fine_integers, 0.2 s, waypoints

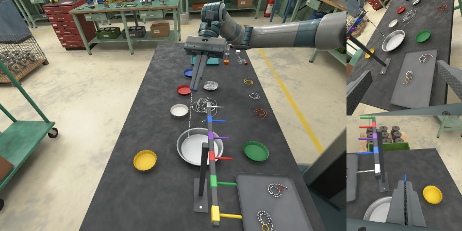R 549 -504 316, 68 38 -62, 48 -87 -1, 2. L 532 74 273, -8 -87 -49, -86 31 -41, 128. Camera 878 -158 646, -41 -60 -69, -79 61 -7
54925,-50422,31642,-25635,-6583,-12312,152,53236,7397,27335,10988,-20397,11262,12800

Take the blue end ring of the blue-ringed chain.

60187,-52598,31675,-25651,-6329,-12717,35,53232,7410,27336,10972,-20395,11279,12800
